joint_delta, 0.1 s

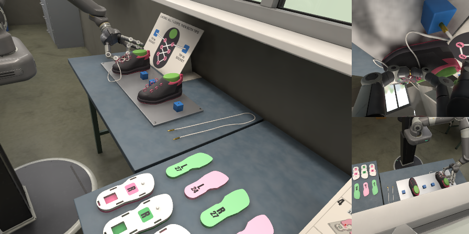R joints -64 63 -47 91 -21 66 32, 602 114 77, 12 -72 -68, 93 -16 33, 0, tips 0 -14 158, 30 125 157, 0 10 160, -30 125 157. Torso joints 754. Base. Camera 50 -923 532, 56 59 -58, 76 -64 9

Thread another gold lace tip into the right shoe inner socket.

R491505496502494496505500t500504500i500500500m500495500r500500500 B500500500
